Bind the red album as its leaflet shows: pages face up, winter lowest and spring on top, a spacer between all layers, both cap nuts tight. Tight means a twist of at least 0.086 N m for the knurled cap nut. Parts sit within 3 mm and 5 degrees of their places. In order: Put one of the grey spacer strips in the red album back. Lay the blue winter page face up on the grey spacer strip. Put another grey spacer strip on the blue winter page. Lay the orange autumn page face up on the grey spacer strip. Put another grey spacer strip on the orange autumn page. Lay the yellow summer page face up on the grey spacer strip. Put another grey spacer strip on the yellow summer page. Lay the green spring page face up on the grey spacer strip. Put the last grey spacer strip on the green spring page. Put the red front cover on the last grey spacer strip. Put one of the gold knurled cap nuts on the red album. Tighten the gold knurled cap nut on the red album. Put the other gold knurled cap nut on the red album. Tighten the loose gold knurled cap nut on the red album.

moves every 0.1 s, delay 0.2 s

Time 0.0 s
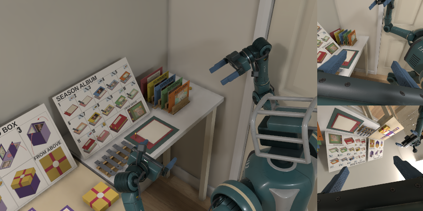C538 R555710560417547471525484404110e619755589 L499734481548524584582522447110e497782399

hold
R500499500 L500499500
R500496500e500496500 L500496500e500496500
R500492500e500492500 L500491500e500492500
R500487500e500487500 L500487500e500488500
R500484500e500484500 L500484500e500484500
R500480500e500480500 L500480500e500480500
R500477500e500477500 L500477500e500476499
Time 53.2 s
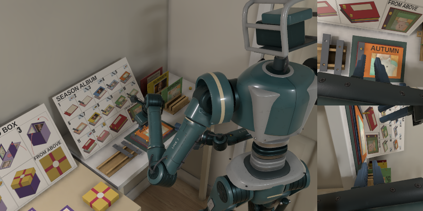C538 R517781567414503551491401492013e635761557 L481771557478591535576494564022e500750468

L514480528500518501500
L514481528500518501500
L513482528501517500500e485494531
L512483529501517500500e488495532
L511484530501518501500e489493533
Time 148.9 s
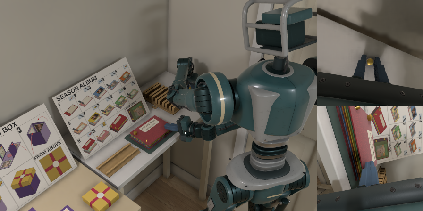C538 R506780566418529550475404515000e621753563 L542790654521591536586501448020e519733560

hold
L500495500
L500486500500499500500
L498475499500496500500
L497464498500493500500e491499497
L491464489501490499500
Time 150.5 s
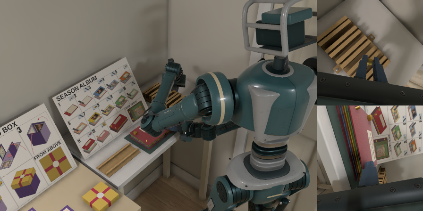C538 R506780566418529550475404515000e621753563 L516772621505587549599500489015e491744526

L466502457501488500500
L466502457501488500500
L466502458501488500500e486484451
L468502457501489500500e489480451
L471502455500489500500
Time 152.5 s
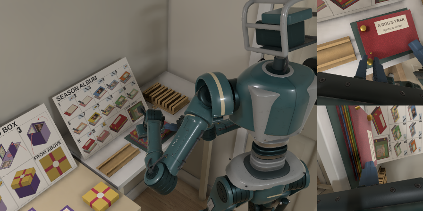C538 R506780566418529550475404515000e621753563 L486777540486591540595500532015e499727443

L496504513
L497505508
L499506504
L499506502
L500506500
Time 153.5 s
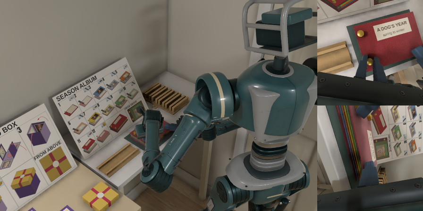C538 R506780566418529550475404515000e621753563 L484781545486591540595500532015e496730448

L500501500500500499508
hold
hold
L500500500497499499500
L500501500492496497500
L500501499488494494500
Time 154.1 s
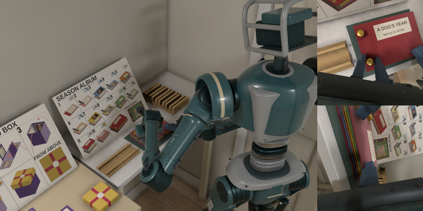C538 R506780566418529550475404515000e621753563 L485782545487591540595500532023e496730448

L500501499487493493500
L500501498486492494500
L500500498485492494500
L500500498486493494500
L501500499488493494500
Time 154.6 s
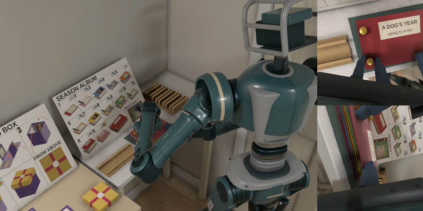C538 R506780566418529550475404515000e621753563 L485782544493598519591499542023e486730459

L501500499491485495500
L500499499496470497500
L500500500499459499500
L500500500500455500500e512517501
L500500500500455500500e507510501
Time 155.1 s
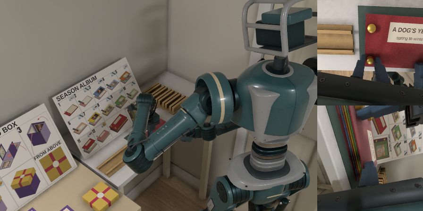C538 R506780566418529550475404515000e621753563 L485782544500600500574500567023e481731469

L500500500500455499500e501501500
L499500500500456500500e501500500
L499500500500455500500e500499500
L500501500500455499500e497497500
L500501500500455499500e497497500
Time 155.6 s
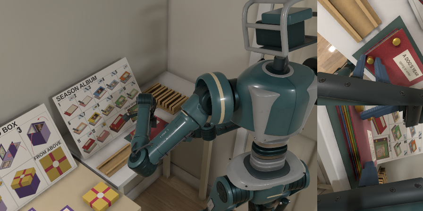C538 R506780566418529550475404515000e621753563 L485782544500600500499500600023e484736469

L500500500500465500500e497496500
L501500500500483500500
hold
hold
hold
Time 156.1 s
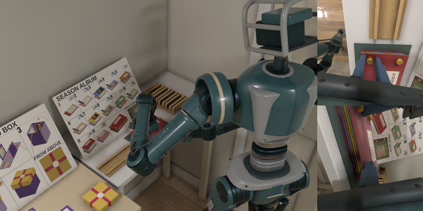C538 R506780566418529550475404515000e621753563 L485782544500600500438500579023e483734469

L499500501500492500500
L499500501500486500477
L500500500500490500500
L500500500
hold
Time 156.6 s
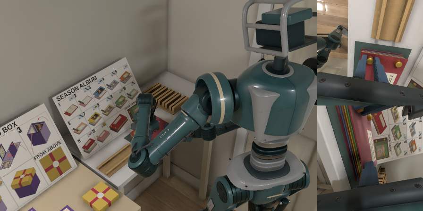C538 R506780566418529550475404515000e621753563 L485782544500600500429500570016e484736470

L500500500500503500500
L500500500500522500500
L500500500500542500500
L500500500500551501500
L500500500500553501500
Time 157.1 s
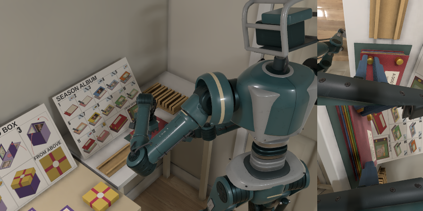C538 R506780566418529550475404515000e621753563 L485782544500600500438500579015e483734469

L500500500500552501500
L500500500500553500500
L500500500500553500500
L500500500500553501500
L500500500500553501500
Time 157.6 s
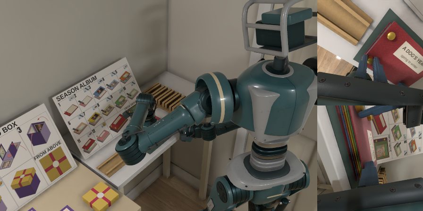C538 R506780566418529550475404515000e621753563 L485782544500600500540500592015e474721470

L500500500500552500500
L500500500500552500500
L500500500500553500500
L500500500500553501500e493480508
L500500500500553501500
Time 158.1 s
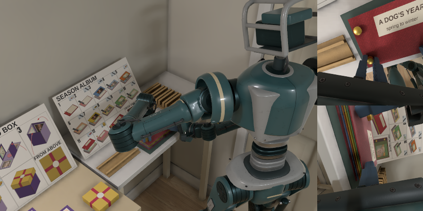C538 R506780566418529550475404515000e621753563 L485782544500600500599500516015e469709473

L500500500500553500500
L500500500500552500500
L500500501500553501500
L500500501500553501500
L500500501500552500500
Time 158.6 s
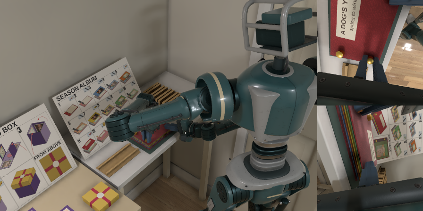C538 R506780566418529550475404515000e621753563 L485782544500600500575500434015e466701476

L500500501500552500500e498494502
L500500501501553500500
L500500501501554500500
L500500501501553501500
L500500501501553501500
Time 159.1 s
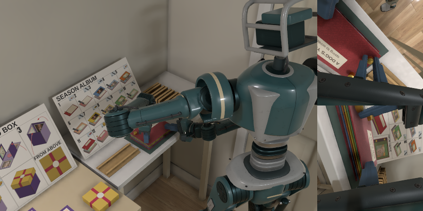C538 R506780566418529550475404515000e621753563 L485782544500600500476500403015e465698478

L500500501500553500500
L500500501500549500510
L500500501500530500508
L500500501500511500500
hold
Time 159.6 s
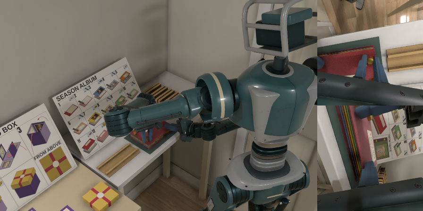C538 R506780566418529550475404515000e621753563 L485782544500600500410500457017e465697478

L500500500500496500500
L499500500500476500500
L499500500500456500500
L500500500500446500500
L500501499500444500500
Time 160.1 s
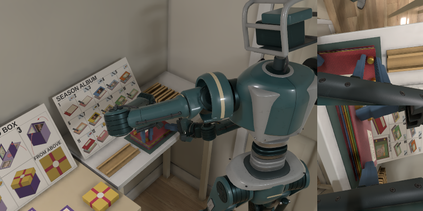C538 R506780566418529550475404515000e621753563 L485782544500600500417500445023e465697478

L500500500500445500500
L500500500500445499500
L500500500500444499500e505517492
L500501500500444500500
L500501500500445500500
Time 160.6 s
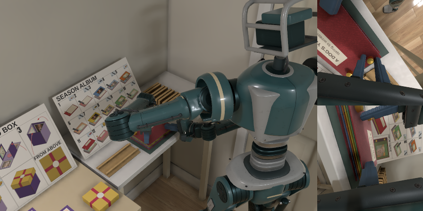C538 R506780566418529550475404515000e621753563 L485782544500600500495500400023e466700477

L500500500500445500500
L499500500500444500500
L499500500500445500500
L500501500500445499500e509519494
L500501500500444500500
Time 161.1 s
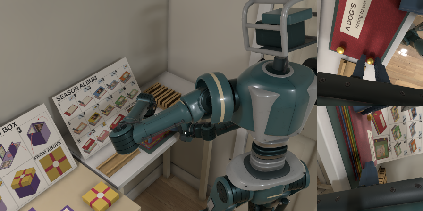C538 R506780566418529550475404515000e621753563 L485782544500600500589500455023e470711473

L500500500500445500500
L500500500500445500500
L500500500500445500500
L499501500500444500500
L499500500500445500500
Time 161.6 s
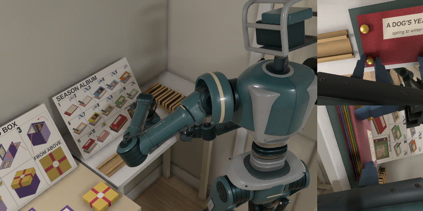C538 R506780566418529550475404515000e621753563 L485782544500600500584500554023e476723470

L500500500500445499500
L501501500500445499500e514519501
L500501500500445500500e506509501
L499500500500444500500e500501500
L499500500500444499500e500500500
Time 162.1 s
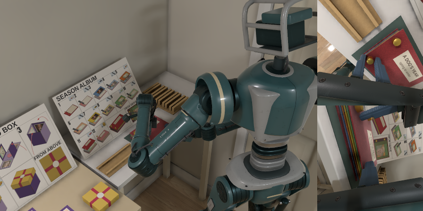C538 R506780566418529550475404515000e621753563 L485783544500600500496500600023e484736469

L500500500500445499500e505505501
L500500500500449500500
L500500500500467500500
L500501500
hold
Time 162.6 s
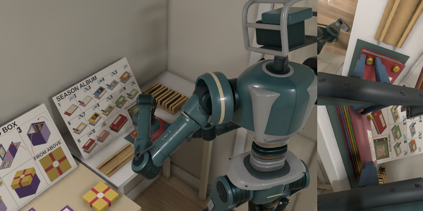C538 R506780566418529550475404515000e621753563 L485783544500600501415499552023e487739470

L500500500500500500477
hold
hold
hold
hold
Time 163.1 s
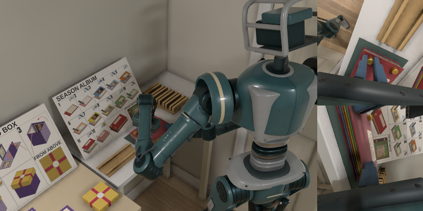C538 R506780566418529550475404515000e621753563 L485783544500600500412500548015e488741470

hold
L500500500500524500500
L500500500499547500500
L500500500499555501500
L500500500500555501500
L500500500500555500500
L500500500500555500500
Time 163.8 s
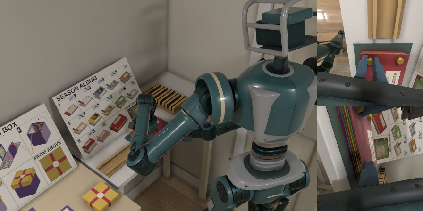C538 R506780566418529550475404515000e621753563 L485783544500600500451500587015e482733469

L500500500500555501500
L500500500500555501500
L500500500500555500500
L500500500500555500500
L500500500500555500500
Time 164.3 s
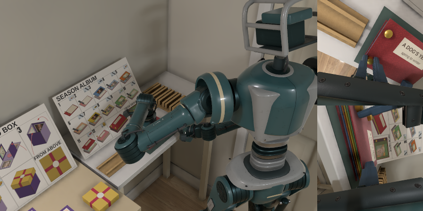C538 R506780566418529550475404515000e621753563 L485783544500600500541500591015e473718471

L500500500500555501500
L500500500500556501500
L500500500500556500500
L500500500500555500500
L500500500500555501500
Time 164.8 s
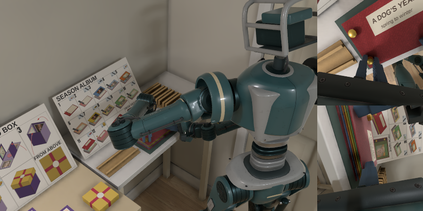C538 R506780566418529550475404515000e621753563 L485783544500600500600500500015e468706474

L500500500500555501500
L500500500500555501500
L500500500500555501500
L500500500500556500500
L500500501500556500500
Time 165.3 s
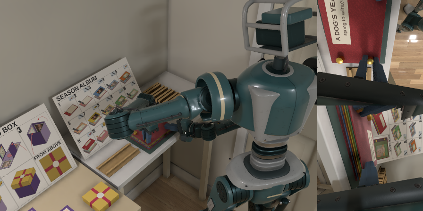C538 R506780566418529550475404515000e621753563 L485783544500600500551500414015e466699477

L500500501500555500500
L500500501500555500500
L500500501501556500500
L500500501501556500500
L500500501500552501510
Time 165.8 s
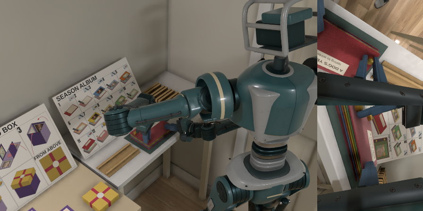C538 R506780566418529550475404515000e621753563 L485783544500600499451500413015e465697479

L500500501500532501508
L500501500500511500500
hold
L500500500500496500500
L500500500500477500500e499499500
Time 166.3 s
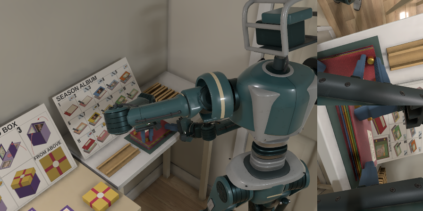C538 R506780566418529550475404515000e621753563 L485783544500600500406499466023e465696479

L499500500500456500500
L499500500500446500500
L500500501501444500500
L500500500500445499500
L500500500500445499500e500501499
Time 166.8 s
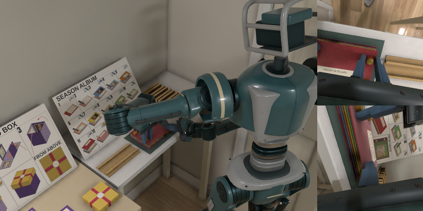C538 R506780566418529550475404515000e621753563 L485783544500600500437499422023e465696479

L500500500500445500500
L500500500500444500500
L500500501500445499500
L500500500500445499500
L499500500500444500500
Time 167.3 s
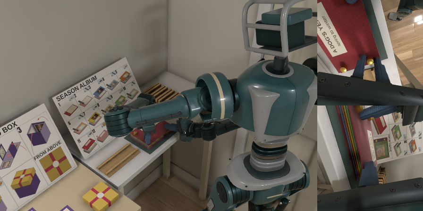C538 R506780566418529550475404515000e621753563 L485783544500600500536500407023e465698478

L500500500500444500500
L500500500500445500500
L500500500500444500500
L499500500500444500500
L500501500500445499500
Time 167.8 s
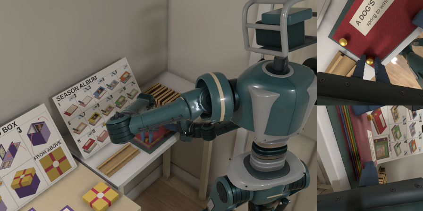C538 R506780566418529550475404515000e621753563 L485783544500600500599500484023e467704475

L500500500500445500500
L500500500500445500500
L500500500500445500500
L499500500500445500500
L499500500500444500500
